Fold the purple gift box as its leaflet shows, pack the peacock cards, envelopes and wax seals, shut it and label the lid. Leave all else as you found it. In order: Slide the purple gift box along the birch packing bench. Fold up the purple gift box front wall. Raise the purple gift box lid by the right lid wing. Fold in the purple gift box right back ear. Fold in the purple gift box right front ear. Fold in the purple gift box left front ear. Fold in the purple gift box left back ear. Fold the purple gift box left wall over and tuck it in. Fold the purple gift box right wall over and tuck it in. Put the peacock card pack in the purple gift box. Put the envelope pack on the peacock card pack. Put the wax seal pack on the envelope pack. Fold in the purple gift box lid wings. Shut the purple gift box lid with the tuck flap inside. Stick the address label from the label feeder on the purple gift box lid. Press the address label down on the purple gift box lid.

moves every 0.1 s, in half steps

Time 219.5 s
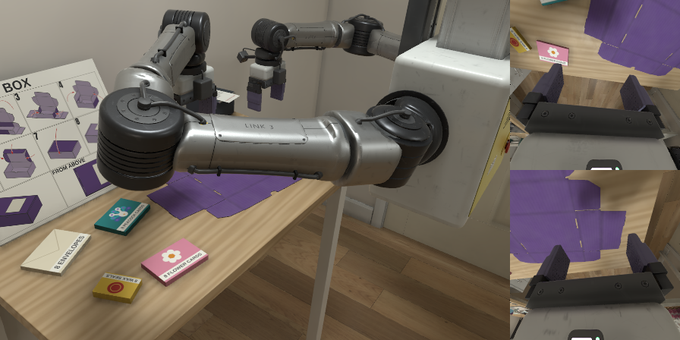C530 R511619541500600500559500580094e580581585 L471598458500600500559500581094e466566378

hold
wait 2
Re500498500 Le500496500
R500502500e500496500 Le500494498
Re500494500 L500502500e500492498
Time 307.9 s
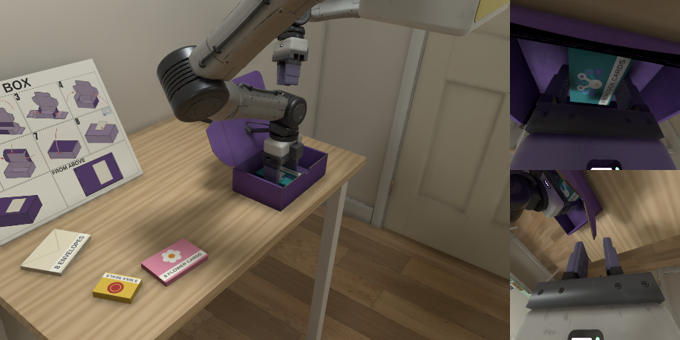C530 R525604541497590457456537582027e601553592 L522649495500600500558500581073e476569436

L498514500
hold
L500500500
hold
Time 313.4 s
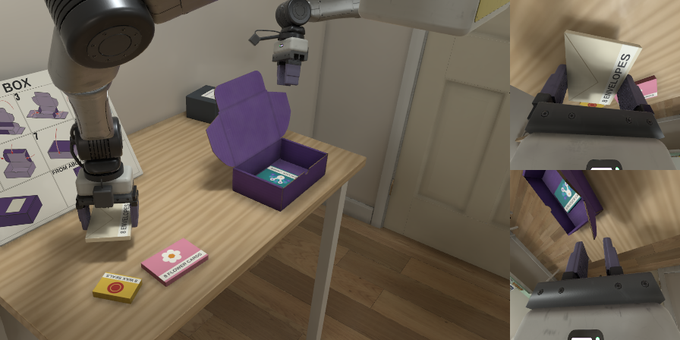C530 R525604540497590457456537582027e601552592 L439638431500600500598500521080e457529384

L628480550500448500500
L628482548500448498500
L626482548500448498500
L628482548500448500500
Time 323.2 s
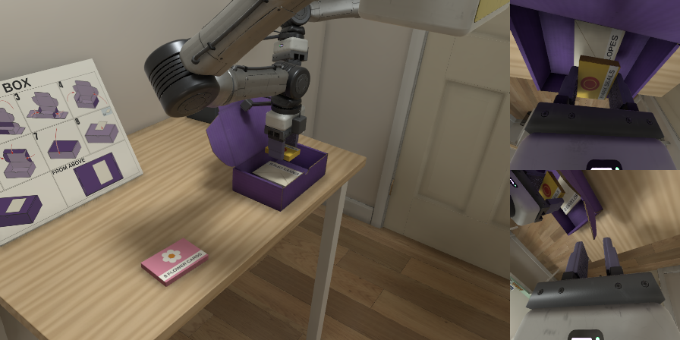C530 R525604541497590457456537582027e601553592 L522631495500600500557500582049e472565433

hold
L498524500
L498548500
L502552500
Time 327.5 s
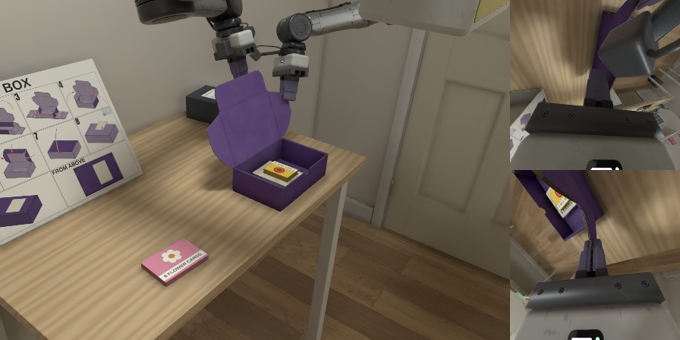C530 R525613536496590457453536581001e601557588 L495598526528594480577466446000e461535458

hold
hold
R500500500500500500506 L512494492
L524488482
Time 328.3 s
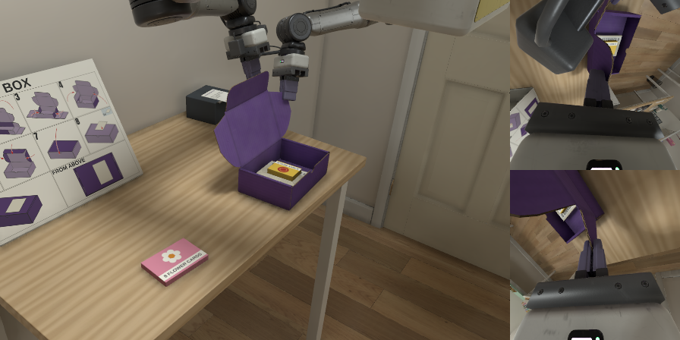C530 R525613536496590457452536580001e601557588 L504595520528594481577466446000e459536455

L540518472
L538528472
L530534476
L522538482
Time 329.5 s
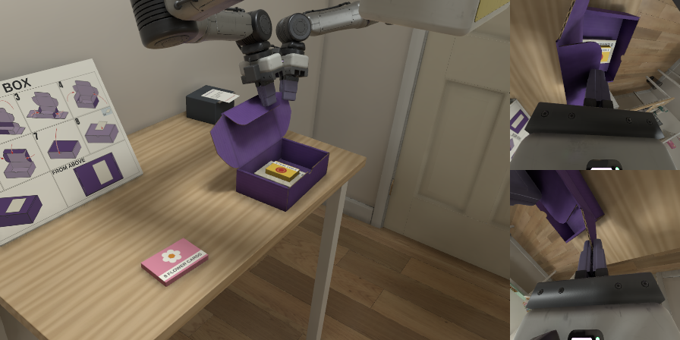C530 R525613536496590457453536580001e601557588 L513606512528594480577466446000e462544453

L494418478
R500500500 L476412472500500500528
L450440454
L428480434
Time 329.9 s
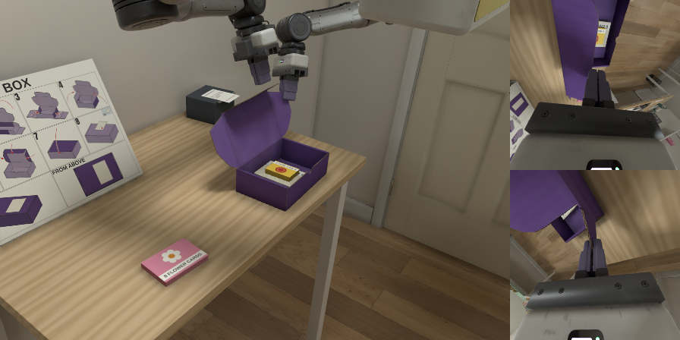C530 R525613536496590457453536580001e601557588 L506592504528594481577466446005e455535445

L414502422
L410506418500500498500e472474396
L410514420504498494500
L414526426512494488500
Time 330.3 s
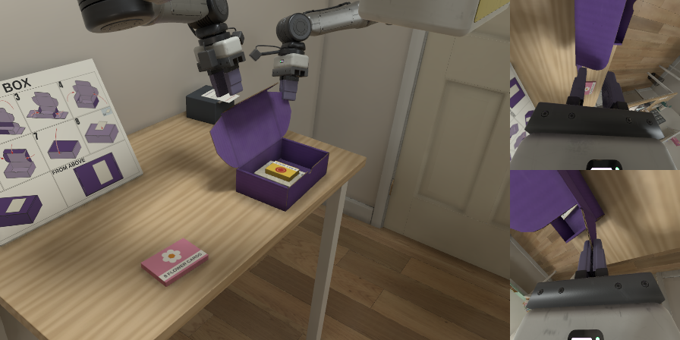C530 R525613536496590457453536581001e601557588 L487594487531594483576465446028e450530423

L428546440524488476500
L440560458532482468500
L456558474532482470500
L468546484526486478500
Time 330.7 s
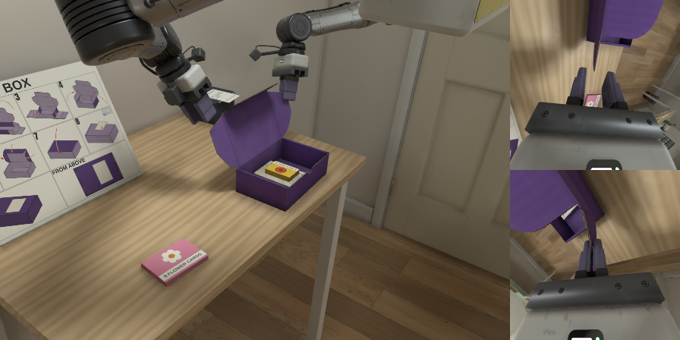C530 R525613536496590457453536581001e601557588 L476605479550586508575461446028e453535401

L482526492514494488500
L494508498506498496500
hold
hold
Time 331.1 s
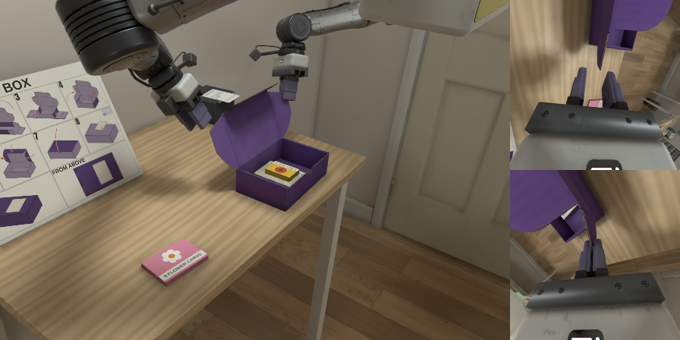C530 R525613536496590457453536580001e601557588 L474607478553584513575461446028e455537397

L516512496500496500500
L532526492500494500500
L538538494
L528536502500498500472
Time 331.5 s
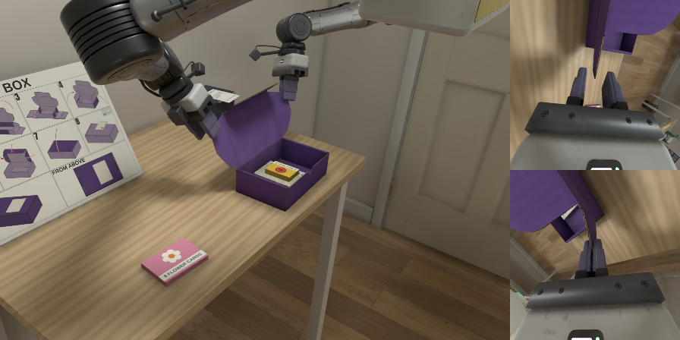C530 R525613536496590457453536581001e601557588 L480613477553584514576461448028e456539397

L518526504e502510510
L508514502
hold
hold
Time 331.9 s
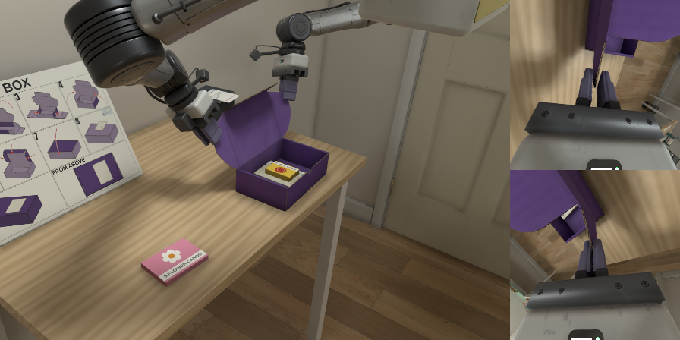C530 R525613536496590457453536580001e601557588 L482616478553584514576461448007e456541398

hold
hold
hold
hold
R506498494506510500500 L508496496498486506500
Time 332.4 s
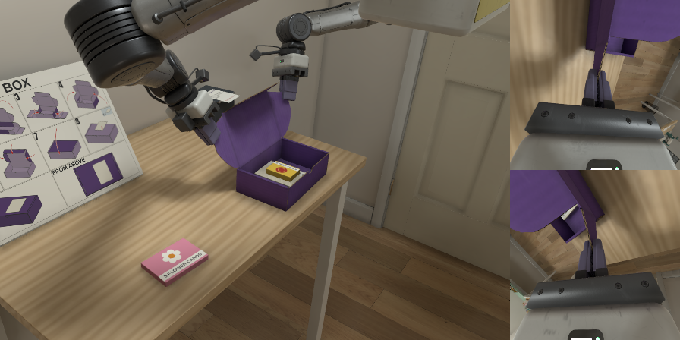C530 R525613536496590457453536580001e601557588 L482616478553584514576461448001e457541398

R512494486514520500500 L516492490494470514506
R518496478520532502500 L528490484492456520500
R518496474522542506500 L536490482494444526500
R520496470524546510500 L546492484496436528500e532528448
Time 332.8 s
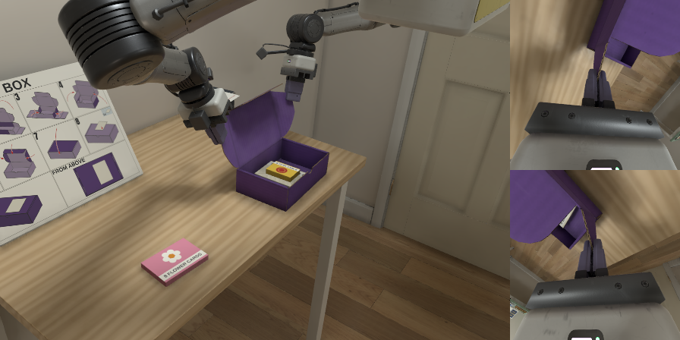C530 R528612532485595471472524593001e605559587 L487614475534591524593471476001e458539391

R522498466524548512500 L550494486498432528500e552558450
R522502462524552516500 L550498490502428530500e558570464
R520506462522552520500 L550502494506426530500
R518510460520554522500 L550508498510424530500
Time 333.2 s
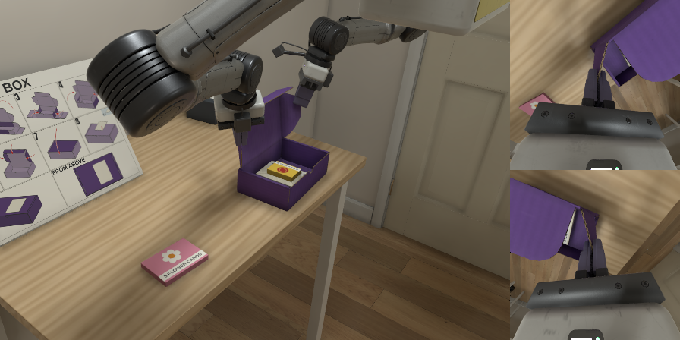C530 R533612525468595497507506600001e611568579 L497613473499594533596492526001e469552383

R518512462520554524500 L552512500516424528500
R516516462518552528500 L550516504520424526500
R514518464516548530500 L546518506522428524500e594590520
R512520468514542532500 L540522506526438524500e588574518
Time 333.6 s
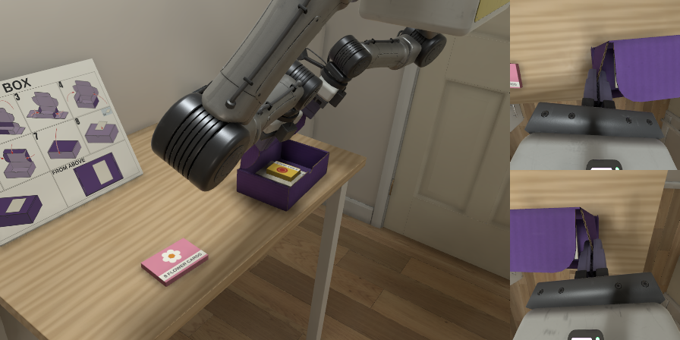C530 R536615517454585524545499589001e617580563 L507615473461585535569502573001e487572385

R512524472514534534500 L534526502528452524500e582556510
R516528478518520536500 L530530494528472530500e566536498
R522532482524506538500 L526536488526490536500
R520536486526500540500e530504478 L522540486526498540500
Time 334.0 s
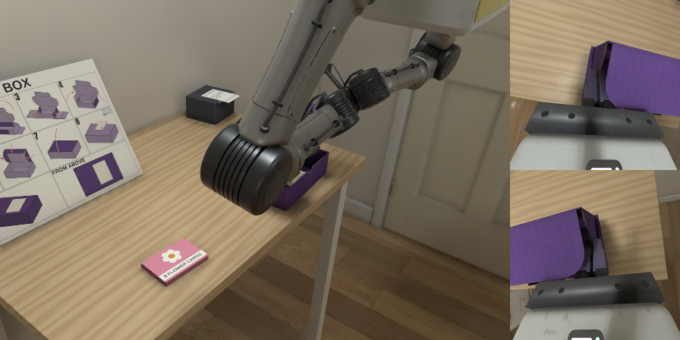C530 R540621513438566543559502581001e624585552 L514621473436566539550498586001e501580385

R520538488526500540500e520506478 L520542486526500540500
R514534490524500536500e510508478 L516538490522500536500
R510528492520500530500 L510532492518500528516
R506520496514500520500 L506522496512500520500
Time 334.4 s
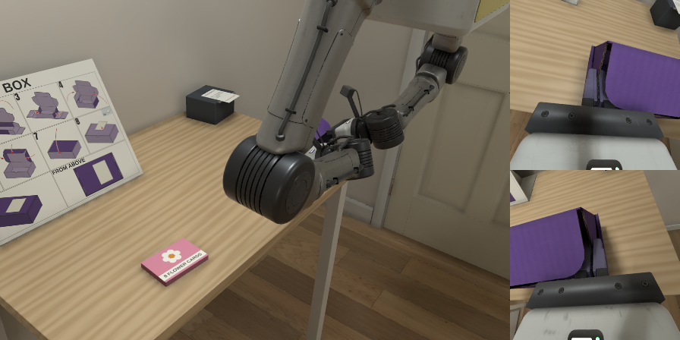C530 R543628510424539552557504582001e627586548 L517628470421539548551496586001e509583385

R504512498508500512500 L504514498508500512500
L502508500
hold
R500500500500500500500
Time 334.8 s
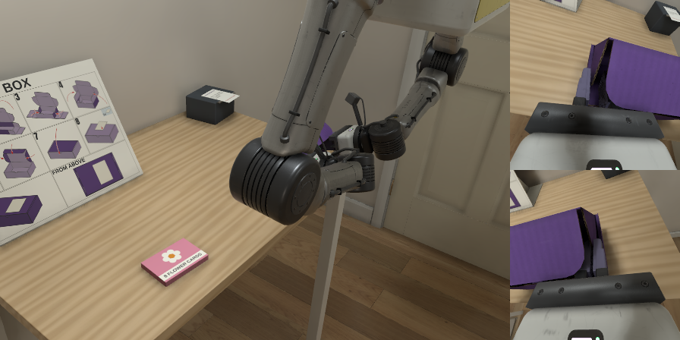C530 R544630510422533553557504582001e627587546 L518630470420532550551496586017e510584386

hold
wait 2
R500500500500500500490 L512498492
L528494484
L540492476
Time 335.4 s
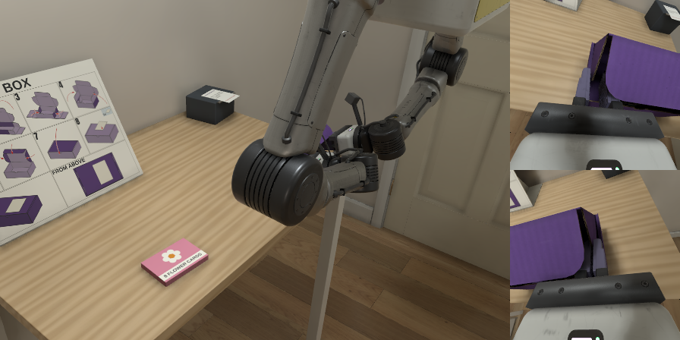C530 R544630510422533553557504582001e627587546 L521629469420533550551496586017e512584385

L540490478496502498500e514500490
L536486482474508492500e500494488
L532480488452516484500e490490486
L530478490442522480500e488492490
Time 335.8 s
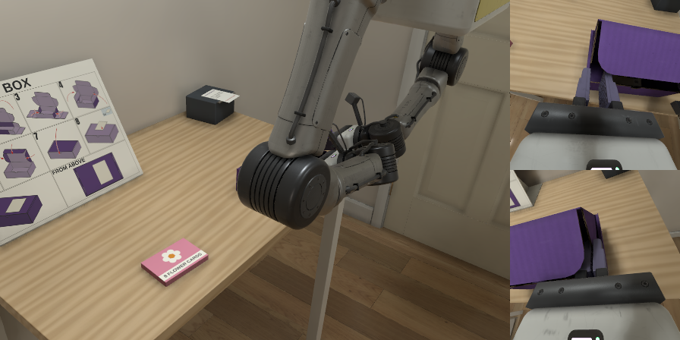C530 R544630510422533553557504582001e627587546 L529626465425547547556508582017e513583383

L528480488442522480500e488496498
L528478488440522480500e492502508
L528476490440524480540e496506518
L524476500446530478540e492510528
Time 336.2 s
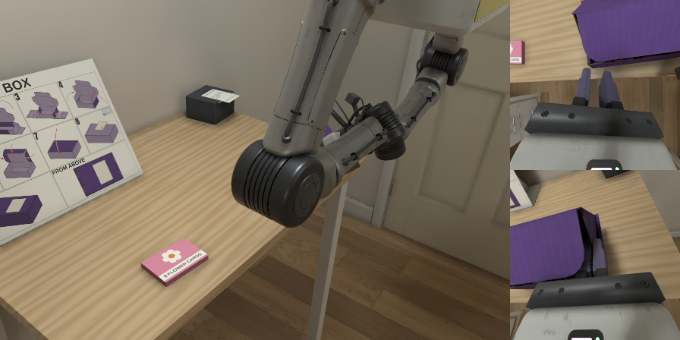C530 R544630510422533553557504582001e627587546 L535622462441575532572530563017e511583384

L516476512450536478540e482510540
L508474530458544476540e468506552
L500472546466550474540
L496472550470552474540
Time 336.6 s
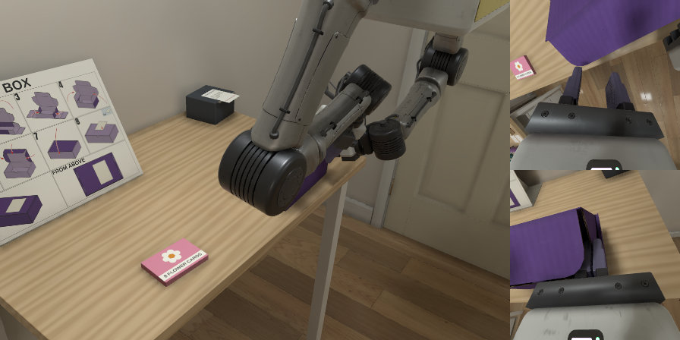C530 R544630510422533553557504582001e627587546 L537616468464591520592530527045e505584394

L496472548470554472534
L496472546468554472500
L490476546470554472500
L478490546474554470500
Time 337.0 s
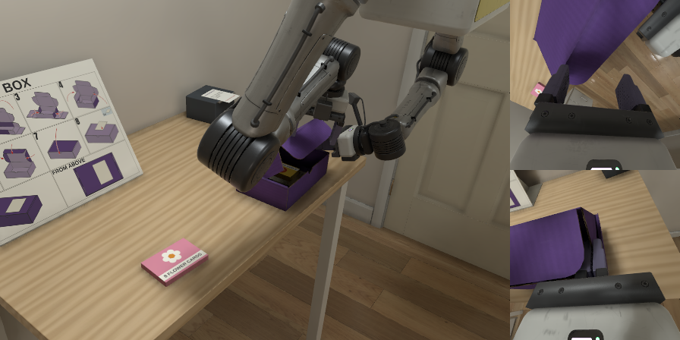C530 R544630510422533553557504582001e627587546 L535610478490599508598512483079e496583409

L466506542478552468500
L462520536480548470500
R500500500500500502517 L468532530484542474500
L484542516492526484500
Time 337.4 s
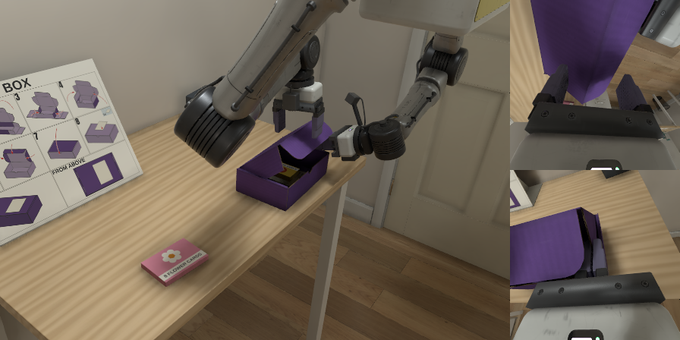C530 R544630510422533553557504582001e627587546 L528614486511599493586487450079e486578417

L498546502498510494500
L506532496
hold
L500502500
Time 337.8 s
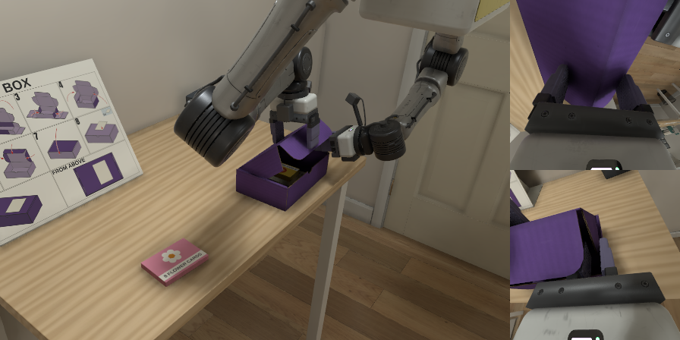C530 R544630510422532553557504582018e627587546 L528620486513599491583484446079e487579417

hold
hold
hold
R514496492
R528494482500500498500
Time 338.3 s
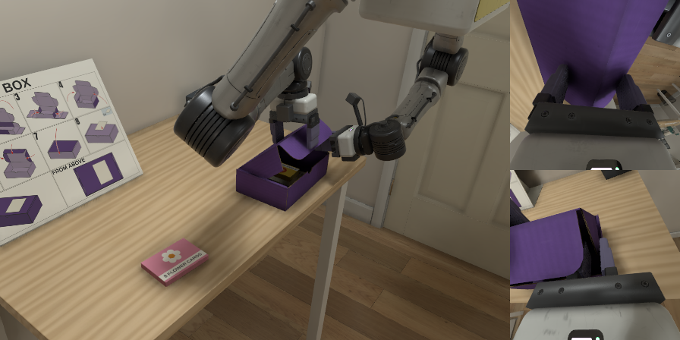C530 R544629509422532553557505582018e628587546 L528620486513599491583484446079e487579417

R538492474
R544490478500500498506
R556484510504498498500e536482524
R566480544510496494500e544466552 L502500500500500500497
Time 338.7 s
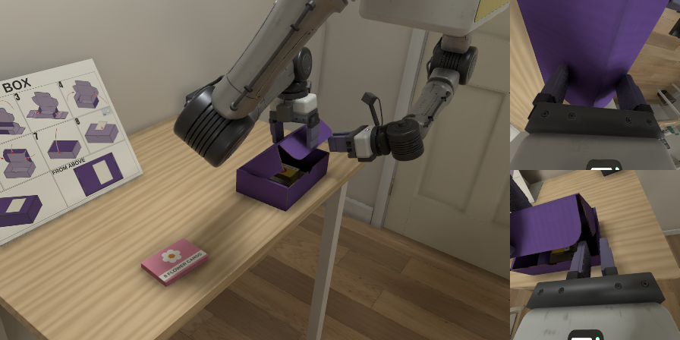C530 R554627507422533553557503582018e634585546 L528620486513599491583484446079e487579417

R544478554526488480500e532464558 L504506500504500508500
R516478542542478468500e512472548 L504512498510500516500
R498478532550474462500e498478542 L502518494516500522500
R496478534552474460500e494480540 L502520496518500526488
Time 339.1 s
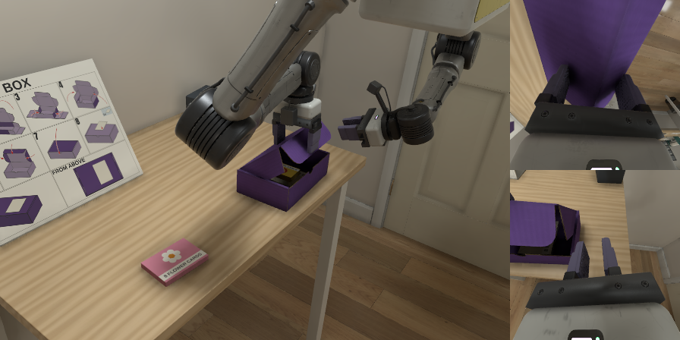C530 R560622516422535551542470585024e638579558 L528622486503600498584496446076e488580415

R488482540552474462500e490478542 L502522498518500530500
R474486552552474464500e482476546 L502522500520500530490
R448492570550474468500e468474552 L500520500520500530490
R422500584544476474500e456474556 L498520500520500530495
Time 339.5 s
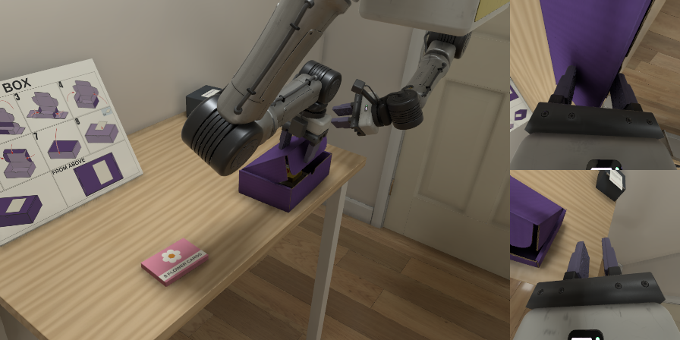C530 R554619527421537550514432572024e634573567 L529627486481597512582523447057e491581413

R410506594538478478500e448474554 L498518502518500528500
R406510596534480480500e446472550 L498516502516500524500
R404510598534480482500e444472546 L502516500512500516500
R404510594532480484500e444472540 L504518498
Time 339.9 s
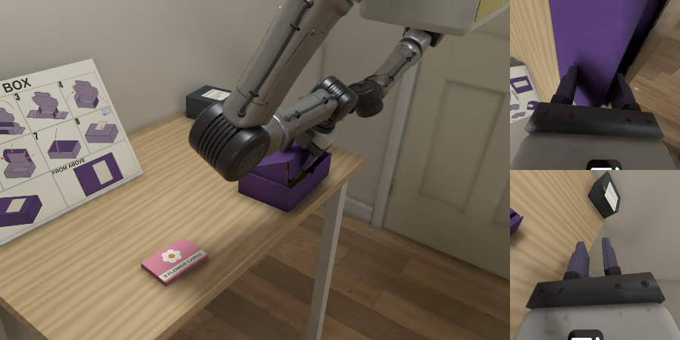C530 R534621547419535547493414551024e622568578 L529630486464591523576542451054e493583412

R406510594532480484500e442472536 L506516496488500484500
R406512594532480482500e440474530 L508510494474500464500
R406512592532482482500e438476524 L506510496472500456500
R410516586528484484500e434482516 L506514496472500456500
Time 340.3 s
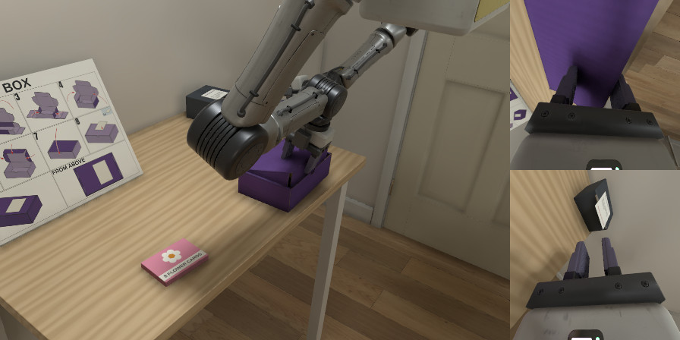C530 R513624567417534544476407527024e609562584 L530633485483598511582520447054e492582413

R420524570520488488500e436492504 L504516496474500462500
R428530554512492494500e440504492 L502516498478500466500
R440534536 L500516498482500472500
R452532524 L500514500486500480500
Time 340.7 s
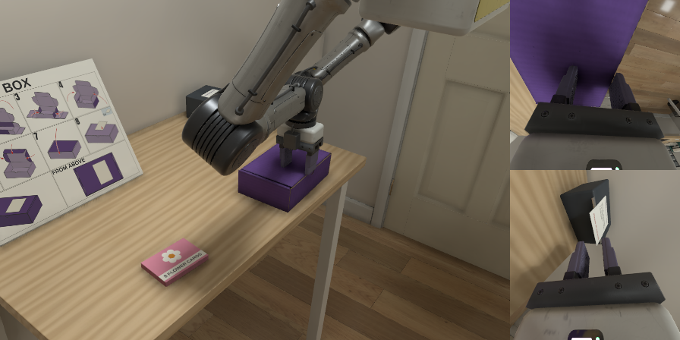C530 R497630580416534542470406515024e596563583 L531636484507600496584492446053e490581414

R474522512 L500508500492500488500
L500504500
L498488498
L492470498500500500460
